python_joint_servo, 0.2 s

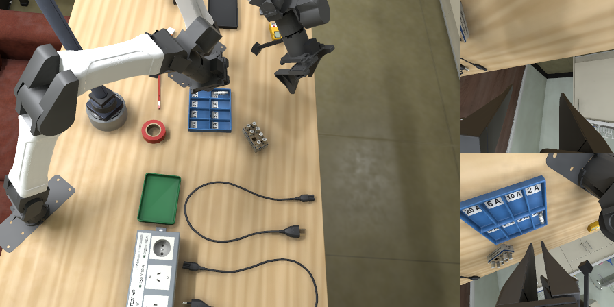R joints 77 29 82 34 99 36, 176 200 89, 28 53 -80, -65 72 25, 14. L joints -18 -22 133 27 75 -16, 355 362 109, 69 -5 -72, 6 100 0, 75. Camera 526 -283 942, -20 39 -90, 78 61 9
right.servo_j([1.344, 0.498, 1.425, 0.589, 1.728, 0.637])
right.gripper.move(0.014)
left.servo_j([-0.317, -0.386, 2.324, 0.476, 1.307, -0.278])
left.gripper.move(0.075)

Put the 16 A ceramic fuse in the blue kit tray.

right.servo_j([1.338, 0.404, 1.483, 0.632, 1.726, 0.634])
right.gripper.move(0.045)
